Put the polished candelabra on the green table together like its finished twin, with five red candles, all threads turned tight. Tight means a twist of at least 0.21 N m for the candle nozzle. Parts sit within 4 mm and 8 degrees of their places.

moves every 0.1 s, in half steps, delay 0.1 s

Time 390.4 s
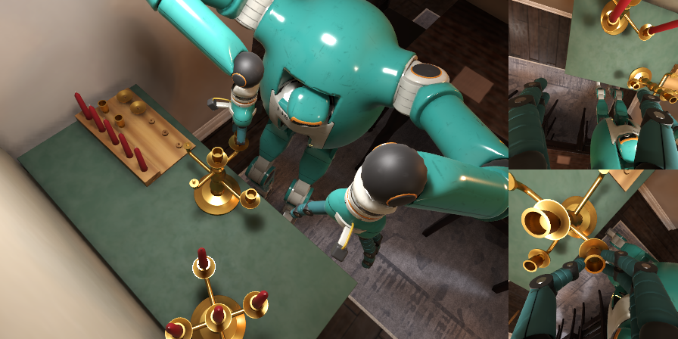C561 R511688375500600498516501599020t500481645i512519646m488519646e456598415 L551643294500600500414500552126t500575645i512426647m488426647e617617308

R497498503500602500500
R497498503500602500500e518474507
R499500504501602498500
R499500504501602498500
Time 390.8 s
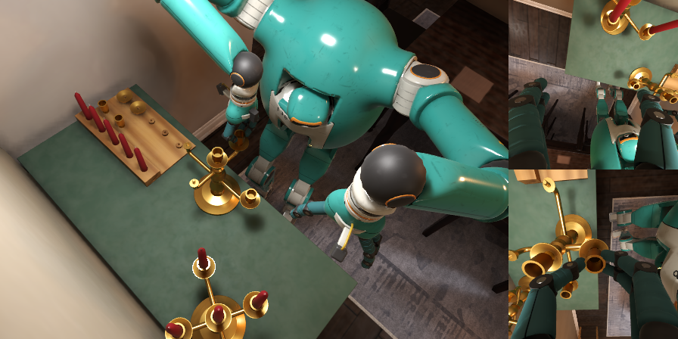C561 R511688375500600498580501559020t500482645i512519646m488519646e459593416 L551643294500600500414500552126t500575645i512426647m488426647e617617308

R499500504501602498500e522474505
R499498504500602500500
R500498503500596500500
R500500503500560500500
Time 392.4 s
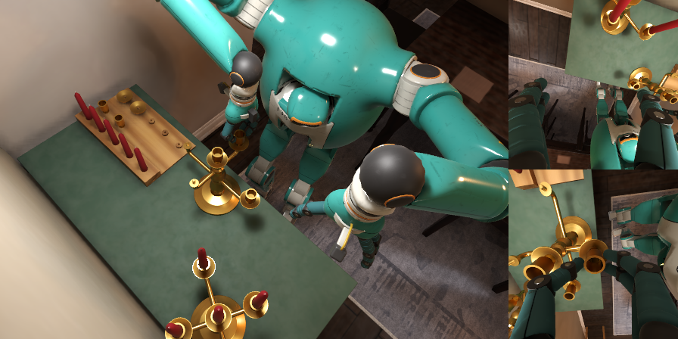C561 R511688375500600498557501582027t500478645i512523647m488522646e457595416 L551643294500600500414500552126t500575645i512426647m488426647e617617308

R500500500502392501500m500501500e488516495
R501500498500392500500
R503500500500394500500
R502500501500394500500t500499500
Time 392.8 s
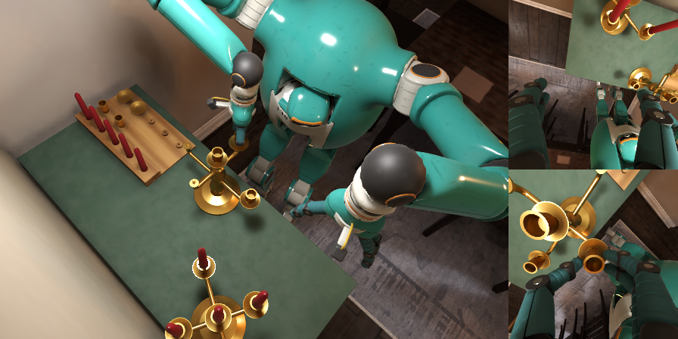C561 R511688375500600499480501598029t500477645i512523647m488523646e454600415 L551643294500600500414500552126t500575645i512426647m488426647e617617308

R502500501500394500500e488516498
R502500501499392502500
R503500500499392502500
R502502501500394500500e488518498
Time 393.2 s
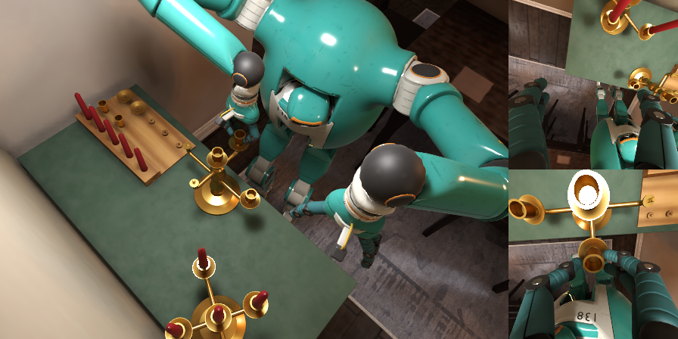C561 R512688375500600499415501553030t500476645i512523647m488523646e452604414 L551643294500600500414500552126t500575645i512426647m488426647e617617308

R502500501500394500500
R500500503500392500500
R499500502500392500500e493516499
R499500502500394500500
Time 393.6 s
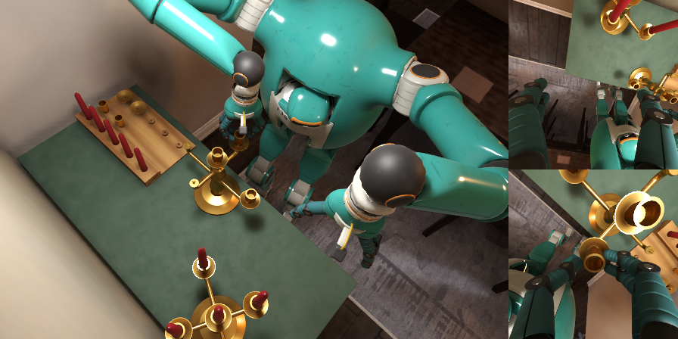C561 R512688376500600499403500476030t500476645i512523647m488523646e450608413 L551643294500600500414500552126t500575645i512426647m488426647e617617308

R500500500500394500500
R499502502502394501500e493516496
R499500502499392502500
R499500502499392502500
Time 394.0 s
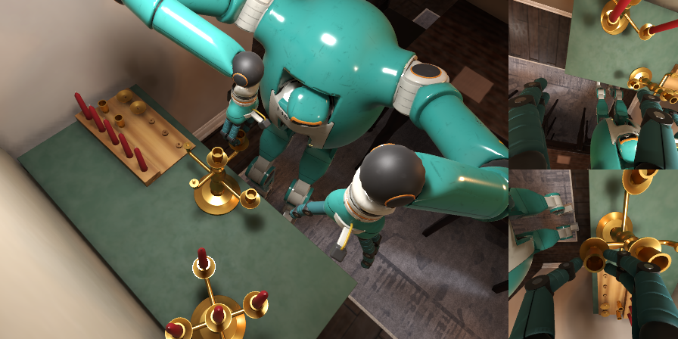C561 R512688376500600498451499413030t500476645i512523647m488523646e448612413 L551643294500600500414500552126t500575645i512426647m488426647e617617308

R499500502500394500500e497514497
R500500500502394501500
R498500499500392500500
R497500500500392500500e494516500
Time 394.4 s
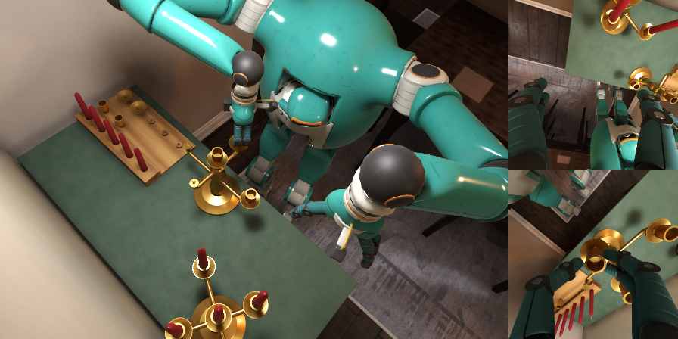C561 R511688376500600499529498404030t500476645i512523647m488523646e446616413 L551643294500600500414500552126t500575645i512426647m488426647e617617308

R497500500500402500500
R498504499500438500500
R500508500
R500506500
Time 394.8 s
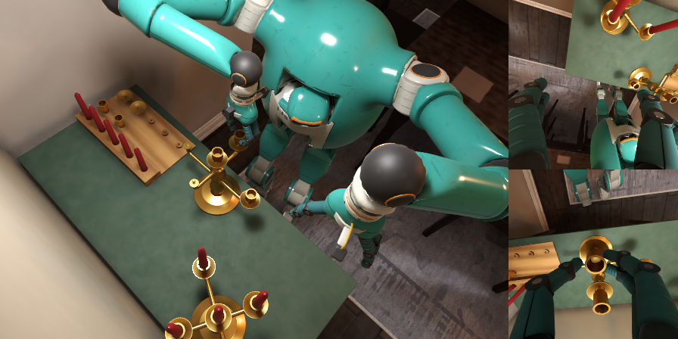C561 R511689376501600499569499428030t500476645i512523647m488523646e445618412 L551643294500600500414500552126t500575645i512426647m488426647e617617308

R500502500499500502500
hold
hold
Rt500505500i500495500m500495500
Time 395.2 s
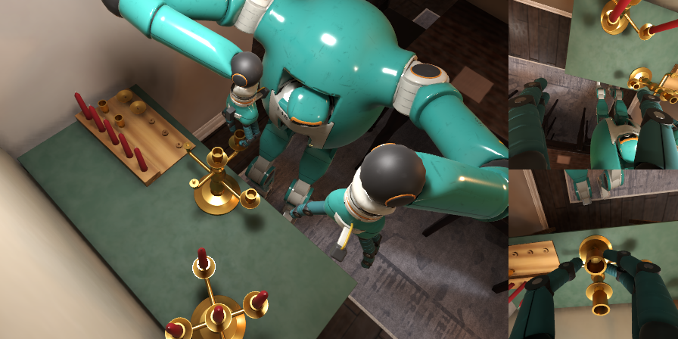C561 R511689376500600498570499428030t500476645i512523647m488523646e446618412 L551643294500600500414500552126t500575645i512426647m488426647e617617308

R500500500501502498500
R500500500500506500500t500505500i500495500
R500502500500518500500t500505500i500501500m500501500
R502502501500552500500t500503499i500497499m500497499e507488498
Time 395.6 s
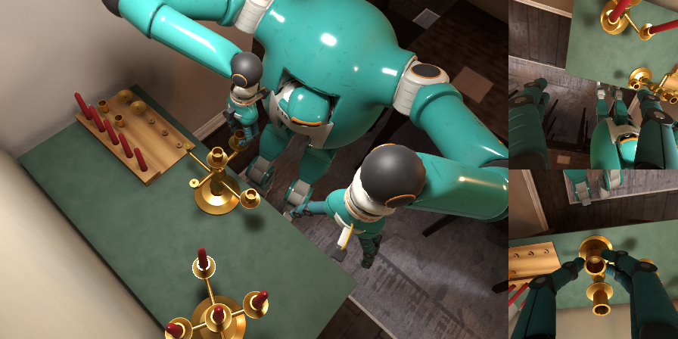C561 R511689376500600498565498424023t500480646i512520647m488521647e446618412 L551643294500600500414500552126t500575645i512426647m488426647e617617308

R502500501501586498500t500507497i500493498m500493498
R502500501500602500500t500511495i500489496m500488496
R500500500500606500500t500512495m500488496e507484501
R500500500500608500500t500510496i500491497m500490497
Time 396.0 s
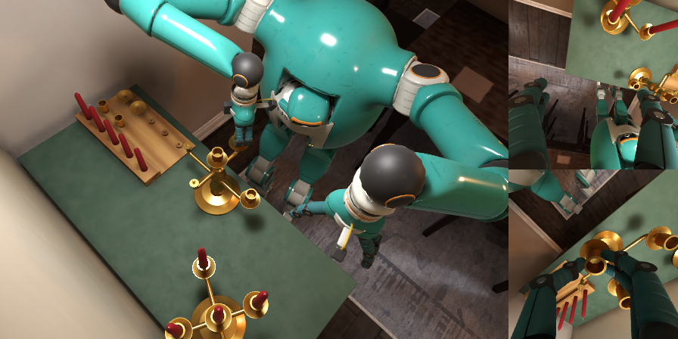C561 R511690376500600499509499400021t500482645i512519646m488520646e446616412 L551643294500600500414500552126t500575645i512426647m488426647e617617308

R500498500500608500500t500511496i500490497m500489497e506482502
R500498500500606500500
R500500500498606499500m500490497e507482504
R500498500498606499500
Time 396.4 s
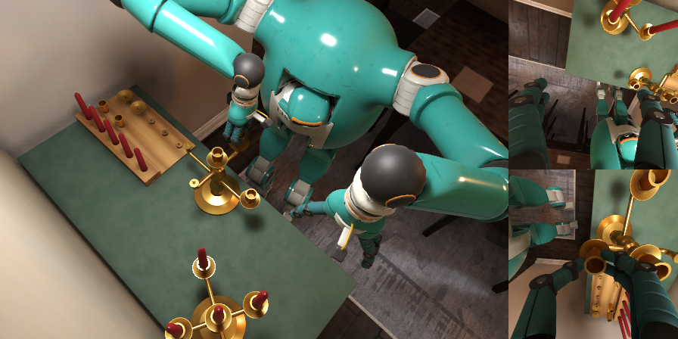C561 R512690376500600498427499431021t500481645i512518646m488519646e448612412 L551643294500600500414500552126t500575645i512426647m488426647e617617308

R500498500501608498500e506480505
R498500499501608498500
R498498499500606500500e512480502
R497498500500606500500
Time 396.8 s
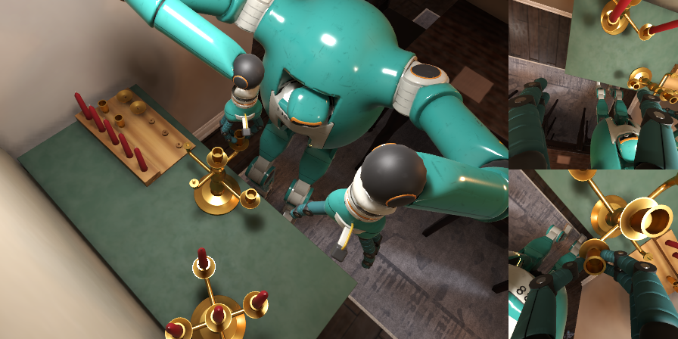C561 R512689375500600499400500505021t500481645i512518646m488519646e450608413 L551643294500600500414500552126t500575645i512426647m488426647e617617308

R499500502500606500500
R499498502500606500500e510480503
R499498502500608500500
R499498502500608500500e509478505
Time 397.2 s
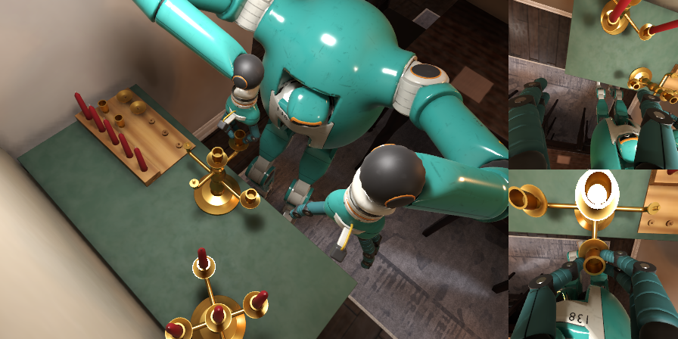C561 R511690375500600499434501575021t500481645i512518646m488519646e452604413 L551643294500600500414500552126t500575645i512426647m488426647e617617308

R497498500501606498500
R499498502501606498500e510478506
R499498502500606500500
R499498502500606500500t500513495i500493498e516476506
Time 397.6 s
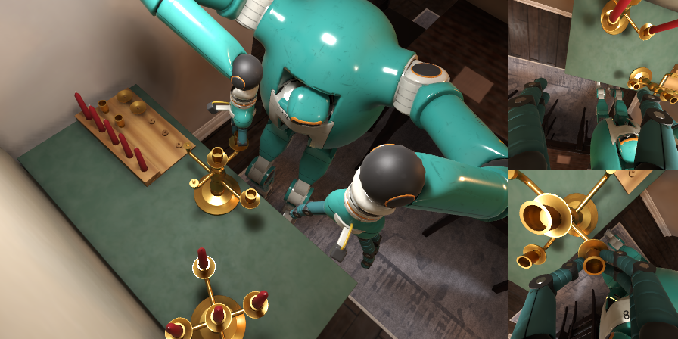C561 R511690375500600499508501600021t500480645i512517646m488519646e455600414 L551643294500600500414500552126t500575645i512426647m488426647e617616308

R497498503500606500500
R497498503500606500500
R497498503500606500500e515476507
R500498503500608500500
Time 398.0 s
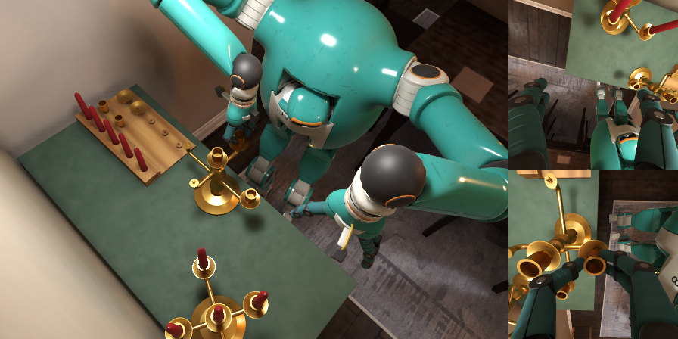C561 R511690375500600499577501564021t500481645i512518646m488519647e457595415 L551643294500600500414500552126t500575645i512426647m488426647e617617308

R500498503500608500500
R500498503500606500500e519474505
R500498503500598500500
R500498503500562500500
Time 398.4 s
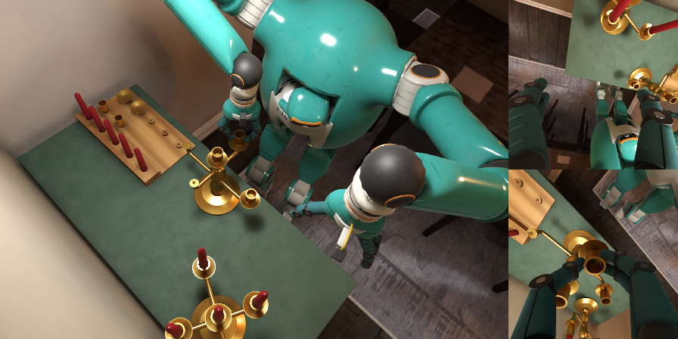C561 R511690376500600499600500490021t500481645i512518647m488520647e462590416 L551643294500600500414500552126t500575645i512426647m488426647e617617308

R499498502
hold
R499498502500500500500
hold
Rt500509497i500493498m500492498
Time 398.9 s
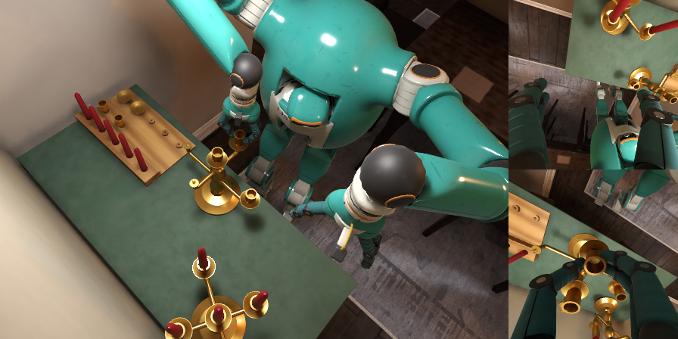C561 R511690376500600499598500480021t500481645i512518647m488520647e462590416 L551643294500600500414500552126t500575645i512426647m488426647e617617308

R500498500500496500500t500503499i500498499m500497499
R500498500500484500500t500499500i500501500m500501500
R500498500500448500500t500498500i500502500m500502500e492508501
R500498500500412500500t500497500i500503500m500503500
R498500499500396500500
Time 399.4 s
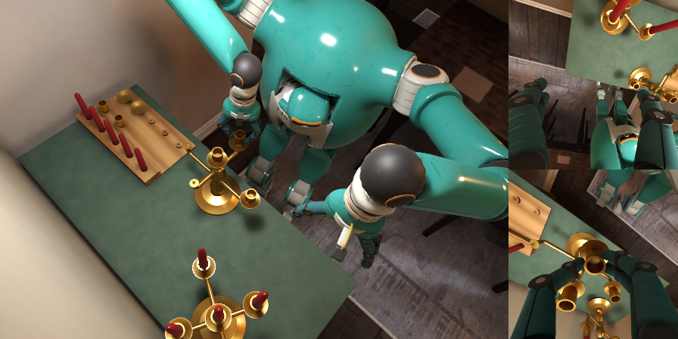C561 R511689376500600499600500507025t500479645i512520647m488522647e460592416 L551643294500600500414500552126t500575645i512426647m488426647e617617308

R500500497500394500500e483522496
R501500498499392502500t500499500i500502500
R503500497499392502500t500499500i500501500
R501502498500392500500m500499500
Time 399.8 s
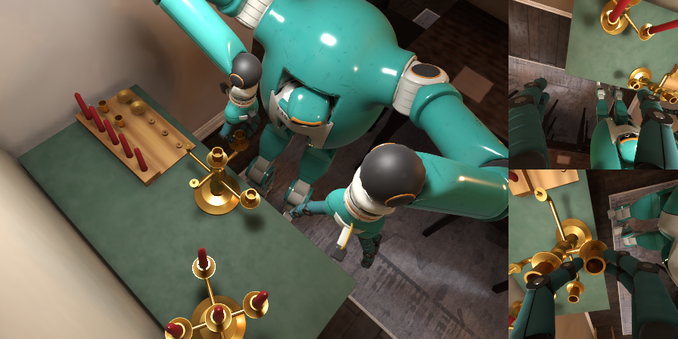C561 R511689375500600498563501577029t500477646i512523647m488524647e456597415 L551643294500600500414500552126t500575645i512426647m488426647e617617308

R501500498500392500500t500499500e491518495
R500500500499394502500
R503500500499394502500
R503500500500392500500e491518495
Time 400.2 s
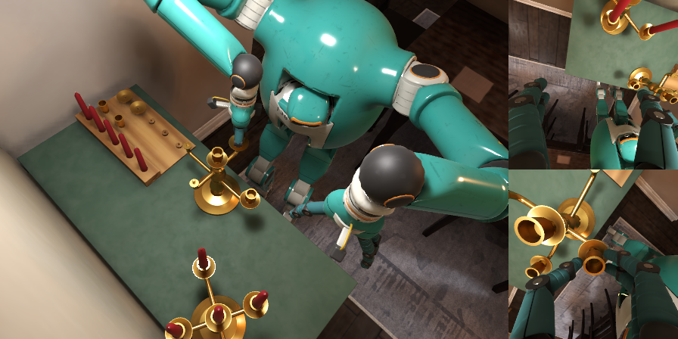C561 R511689375500600498488502599030t500476646i512523647m488523647e453602414 L551643294500600500414500552126t500575645i512426647m488426647e617617308

R502500501502392501500
R502500501500392500500
R502500501500392500500e491516498
R502500501499394502500
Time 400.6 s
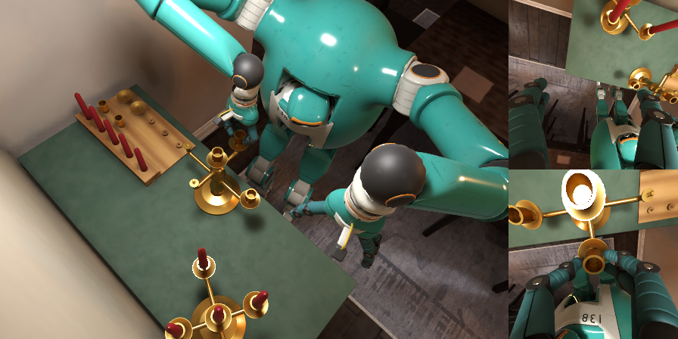C561 R512689375501600499420501559030t500476646i512523647m488523647e451606413 L551643294500600500414500552126t500575645i512426647m488426647e617617308

R502500501499394502500
R500502503502392501500
R499500502500392500500e494512500
R500500500500392500500
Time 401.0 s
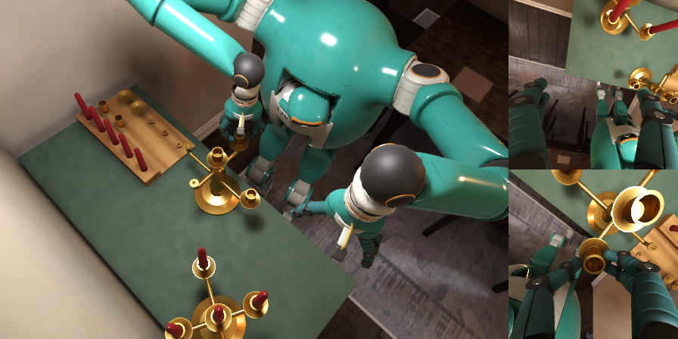C561 R512689376500600499400500493030t500476646i512523647m488523647e450609413 L551643294500600500414500552126t500575645i512426647m488426647e617617308

R500500503500392500500
R499500502500394500500
R497500500500394500500e496514499
R499500502502392501500
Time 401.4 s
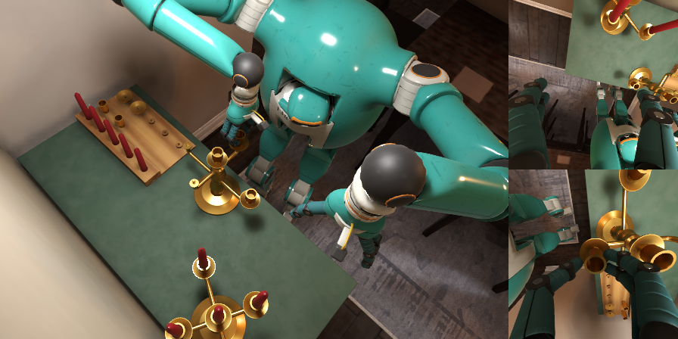C561 R511689376501600498444499417030t500476646i512523647m488523647e448613413 L551643294500600500414500552126t500575645i512426647m488426647e617617308

R499500502499392502500
R498500499500392500500e496512499
R497500500502392501500
R498500499500394500500
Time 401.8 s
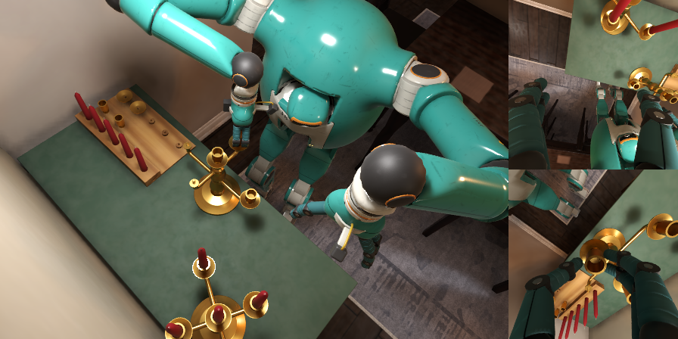C561 R511689376500600499522499403030t500476646i512523647m488523647e446616412 L551643294500600500414500552126t500575645i512426647m488426647e617617308

R498500499500400500500
R498500499499438502500e498506499
R500500500500478500500
R502500501500496500500
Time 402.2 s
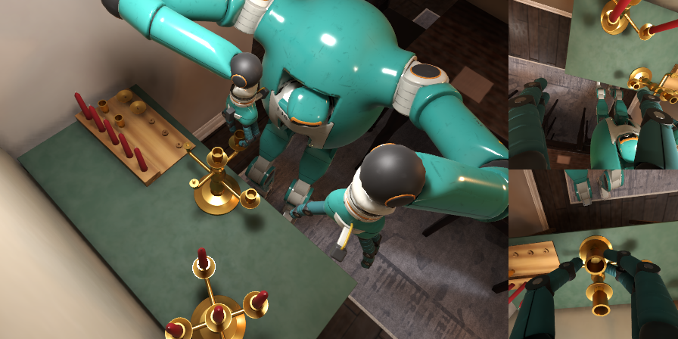C561 R511689376500600498572499431030t500476646i512523647m488523647e446619412 L551643294500600500414500552126t500575645i512426647m488426647e617617308

hold
Rt500504500i500495500m500495500
R500500500500502500500t500505500i500494500m500494500
Rt500505500i500494500m500499500
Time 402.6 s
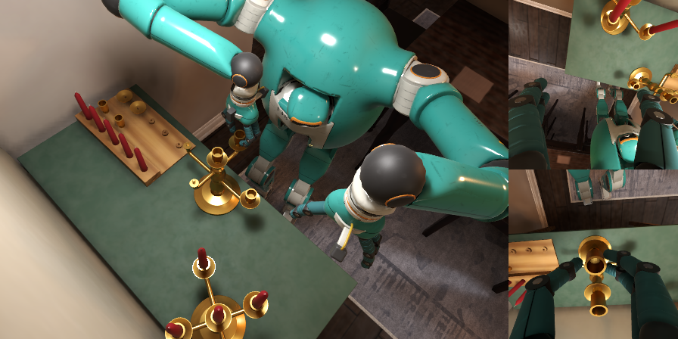C561 R511689376500600498572499431028t500477646i512522647m488522647e446619412 L551643294500600500414500552126t500575645i512426647m488426647e617617308

R500500500500506500500t500505500i500499499m500500499
R499500502500518500500t500503498i500496498m500495498
R499500502500552500500t500507497i500493497m500491497
R500500500500588500500t500508496i500491497m500489497e506482502
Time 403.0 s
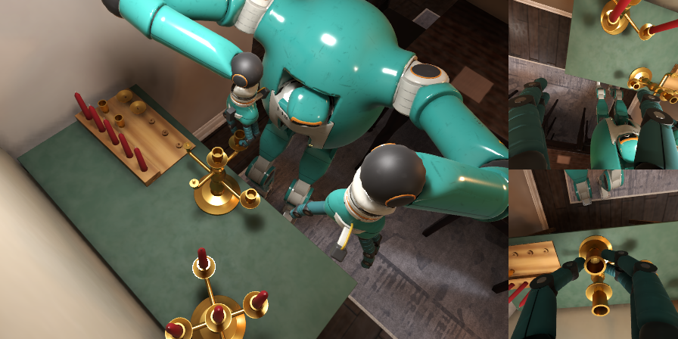C561 R511689376500600498564499423022t500481645i512520647m488521647e446618412 L551643294500600500414500552126t500575645i512426647m488426647e617617308

R500500500500604500500t500509497i500490497m500489497
R500498500500608500500t500510497i500490497m500489497
R500498500501608498500t500511496i500489497m500488497e506484502
R500500500498608499500
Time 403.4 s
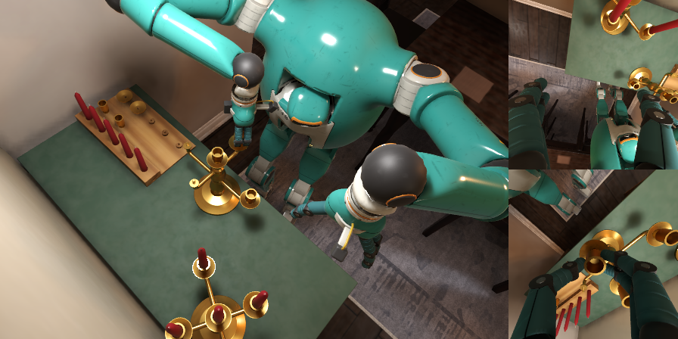C561 R512690376500600499492499400020t500482645i512518646m488519647e447615412 L551643294500600500414500552126t500575645i512426647m488426647e617617308

R500500500500608500500e509478502
R499498502500608500500m500489496
R499498502500608500500
R499500502500608500500e505484504
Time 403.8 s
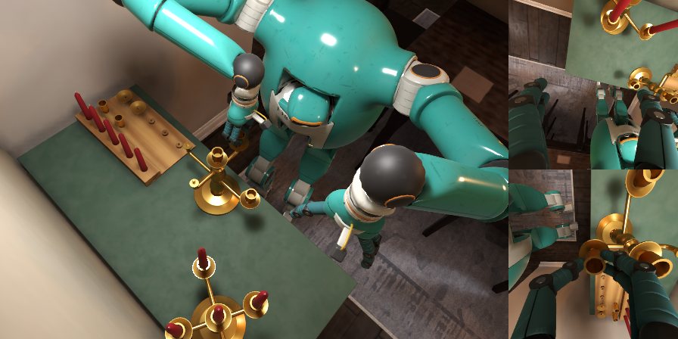C561 R512689376500600498423499437020t500481645i512518647m488519647e449611412 L551644294500600500414500552126t500575645i512426647m488426647e617617308

R499500502501608498500
R499498502501608498500e509480505
R499498502500608500500
R499498502500610500500
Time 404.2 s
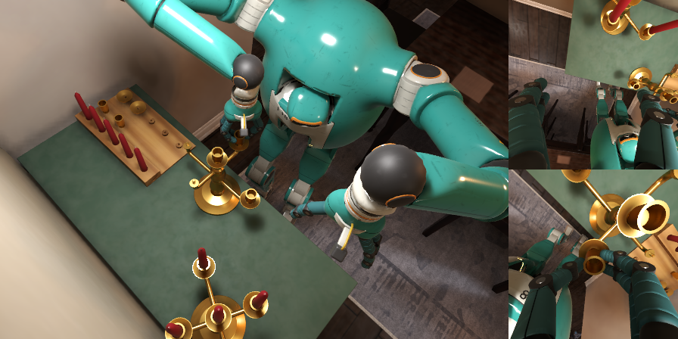C561 R512690375500600499401501512020t500481645i512517647m488518647e451607413 L551643294500600500414500552126t500575645i512426647m488426647e617617308

R499498502500608500500e510480503
R499498502500608500500
R500498500500608500500t500513495i500492497m500491497e510478503
R499498502500608500500
